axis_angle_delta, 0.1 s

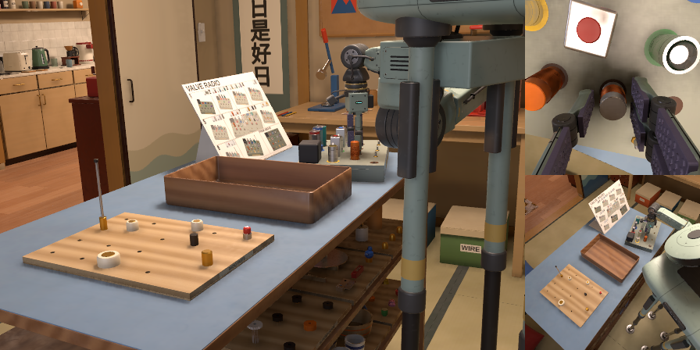R 615 -253 86, 0 0 -100, 80 -60 0, 36. Base. Camera -557 1004 439, 77 -59 -25, -62 -78 -4

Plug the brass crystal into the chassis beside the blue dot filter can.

position: 0.0 0.1 2.0
base: 0.0 0.0 0.0
